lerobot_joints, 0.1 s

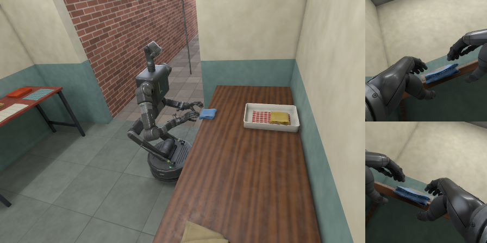R joints 28 41 -92 113 -88 -71 124, 372 -48 7, 83 40 -38, 42 0 91, 68, tips 15 5 125, 21 88 126, 4 88 125, -13 89 122, -27 90 109. L joints -27 -5 -10 113 -39 25 39, 372 58 8, 84 -40 -38, -41 0 -91, 69, tips 15 -5 124, 21 -88 125, 4 -89 125, -13 -89 122, -27 -90 109. Torso joints 253. Base. Camera 826 -1386 986, -33 75 -58, 94 31 -13
{"right_j1.pos": 28.1, "right_j2.pos": 40.5, "right_j3.pos": -92.0, "right_j4.pos": 112.8, "right_j5.pos": -88.0, "right_j6.pos": -71.2, "right_j7.pos": 123.7, "right_grip.pos": 71, "right_thumb_x.pos": 14.9, "right_thumb_y.pos": 5.0, "right_thumb_z.pos": 124.6, "right_index_x.pos": 21.2, "right_index_y.pos": 88.3, "right_index_z.pos": 125.8, "right_middle_x.pos": 4.2, "right_middle_y.pos": 88.4, "right_middle_z.pos": 125.4, "right_ring_x.pos": -13.0, "right_ring_y.pos": 88.8, "right_ring_z.pos": 121.7, "right_little_x.pos": -27.4, "right_little_y.pos": 90.0, "right_little_z.pos": 108.9, "left_j1.pos": -27.2, "left_j2.pos": -5.3, "left_j3.pos": -9.8, "left_j4.pos": 113.0, "left_j5.pos": -38.8, "left_j6.pos": 25.1, "left_j7.pos": 39.3, "left_grip.pos": 72, "left_thumb_x.pos": 14.8, "left_thumb_y.pos": -4.8, "left_thumb_z.pos": 124.5, "left_index_x.pos": 21.0, "left_index_y.pos": -88.4, "left_index_z.pos": 125.3, "left_middle_x.pos": 3.8, "left_middle_y.pos": -88.7, "left_middle_z.pos": 125.5, "left_ring_x.pos": -12.5, "left_ring_y.pos": -89.0, "left_ring_z.pos": 121.6, "left_little_x.pos": -27.5, "left_little_y.pos": -89.7, "left_little_z.pos": 109.0, "t1.pos": 253.3, "forward.pos": 0.0, "left.pos": 0.0, "turn_left.pos": 0.0}

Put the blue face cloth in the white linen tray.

{"right_j1.pos": 28.1, "right_j2.pos": 39.7, "right_j3.pos": -92.2, "right_j4.pos": 111.2, "right_j5.pos": -89.3, "right_j6.pos": -71.6, "right_j7.pos": 124.5, "right_grip.pos": 71, "right_thumb_x.pos": 15.0, "right_thumb_y.pos": 5.5, "right_thumb_z.pos": 124.6, "right_index_x.pos": 21.2, "right_index_y.pos": 88.0, "right_index_z.pos": 125.8, "right_middle_x.pos": 4.2, "right_middle_y.pos": 88.2, "right_middle_z.pos": 125.4, "right_ring_x.pos": -12.9, "right_ring_y.pos": 88.1, "right_ring_z.pos": 121.7, "right_little_x.pos": -27.6, "right_little_y.pos": 90.7, "right_little_z.pos": 108.8, "left_j1.pos": -26.9, "left_j2.pos": -5.5, "left_j3.pos": -10.4, "left_j4.pos": 112.4, "left_j5.pos": -38.1, "left_j6.pos": 25.1, "left_j7.pos": 38.1, "left_grip.pos": 72, "left_thumb_x.pos": 14.8, "left_thumb_y.pos": -5.2, "left_thumb_z.pos": 124.5, "left_index_x.pos": 21.0, "left_index_y.pos": -88.3, "left_index_z.pos": 125.3, "left_middle_x.pos": 3.8, "left_middle_y.pos": -89.1, "left_middle_z.pos": 125.5, "left_ring_x.pos": -12.5, "left_ring_y.pos": -88.9, "left_ring_z.pos": 121.6, "left_little_x.pos": -27.7, "left_little_y.pos": -91.0, "left_little_z.pos": 109.0, "t1.pos": 253.6, "forward.pos": 0.1, "left.pos": 0.0, "turn_left.pos": 0.0}
